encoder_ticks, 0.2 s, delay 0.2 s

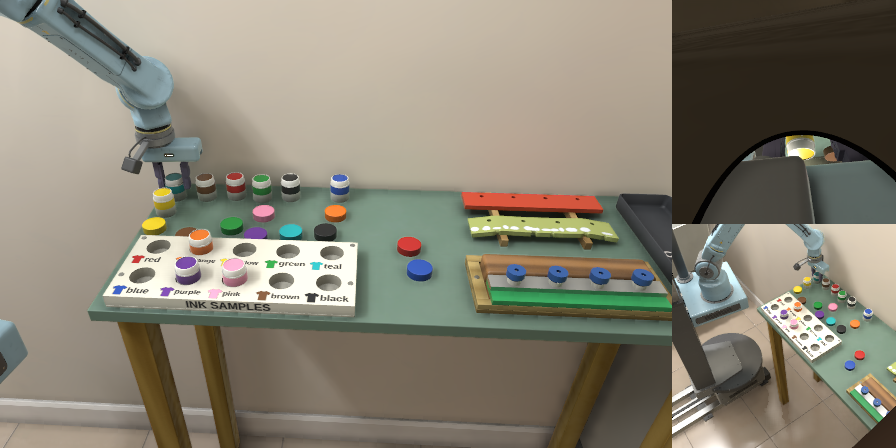R joints 28 31 2 107 -14 48 -53, 499 -213 35, 1 0 -100, 27 -96 0, 36. Torso joints 455. Base. Camera -274 -748 535, 80 20 -56, 24 -97 0
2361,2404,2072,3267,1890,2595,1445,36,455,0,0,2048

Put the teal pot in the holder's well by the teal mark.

2376,2363,2073,3238,1869,2677,1405,33,455,0,0,2048
